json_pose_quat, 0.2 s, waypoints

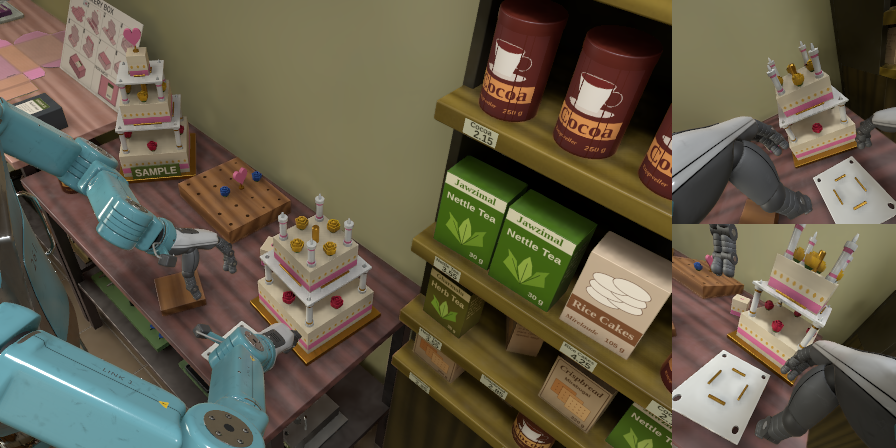R 440 -122 76, -10 25 -96, 94 33 -1, 71, tips 15 4 124, 21 89 125, 4 90 125. L 394 19 178, 11 -23 -97, -89 -46 1, 70, tips 15 -4 125, 24 -89 126, 7 -89 125. Base. Camera 247 -720 1007, 35 64 -68, 89 -46 3
{"right": {"position": [0.440, -0.122, 0.076], "rotation": [0.113, -0.573, -0.808, -0.076], "gripper": 0.071, "thumb": [0.015, 0.004, 0.124], "index": [0.021, 0.089, 0.125], "middle": [0.004, 0.090, 0.125]}, "left": {"position": [0.394, 0.019, 0.178], "rotation": [0.071, 0.846, -0.517, 0.110], "gripper": 0.070, "thumb": [0.015, -0.004, 0.125], "index": [0.024, -0.089, 0.126], "middle": [0.007, -0.089, 0.125]}, "base": [0.000, 0.000, 0.000]}

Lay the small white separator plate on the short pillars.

{"right": {"position": [0.440, -0.123, 0.077], "rotation": [0.114, -0.575, -0.807, -0.076], "gripper": 0.072, "index": [0.021, 0.090, 0.125]}, "left": {"position": [0.380, 0.015, 0.098], "rotation": [0.072, 0.848, -0.513, 0.110], "middle": [0.007, -0.090, 0.126]}}
